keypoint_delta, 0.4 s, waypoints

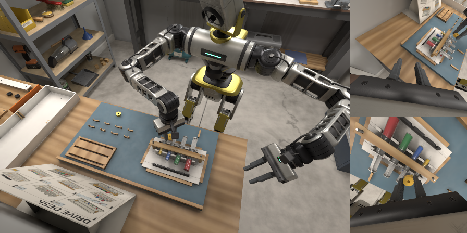R -26 654 408, 0 100 0, -88 0 -48, 25. L 249 601 221, -73 67 -14, -19 1 98, 34. Base. Camera 771, 0 79 62, 100 1 0

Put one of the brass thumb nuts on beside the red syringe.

R588490447476500490522500510 L500499499501502502500501502 B500500500
